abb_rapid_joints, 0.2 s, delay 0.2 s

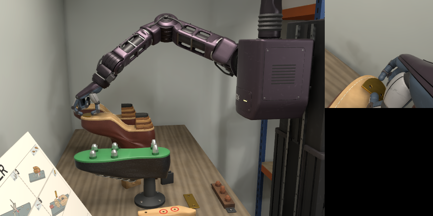R joints -58 143 38 94 79 -33 65, 597 -192 201, 0 6 -100, 100 1 0, 16, tips 14 18 91, 14 57 92, 5 37 54, -8 35 48, -18 34 44. Torso joints 654. Base. Camera 463 854 456, -12 -97 -22, -99 12 -1
MoveAbsJ [-58.4,142.6,37.8,93.8,78.8,-32.8,65.4], vmax, fine, tool0;
g_MoveTo 16.4;
Set_thumb [13.9,18.1,91.2];
Set_index [14.2,56.7,92.2];
Set_middle [5.4,37.5,53.8];
Set_ring [-8.1,34.5,48.5];
Set_little [-18.0,34.0,43.7];
Set_torso [653.6];
Set_base [0.0,0.0,0.0];

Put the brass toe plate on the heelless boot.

MoveAbsJ [-58.5,142.7,37.8,93.8,78.8,-32.8,65.4], vmax, fine, tool0;
g_MoveTo 21.8;
Set_thumb [13.1,13.5,91.0];
Set_index [13.4,61.3,92.2];
Set_middle [5.4,37.5,53.7];
Set_ring [-8.1,34.6,48.5];
Set_little [-17.7,34.0,43.6];
Set_base [0.0,-0.2,0.0];
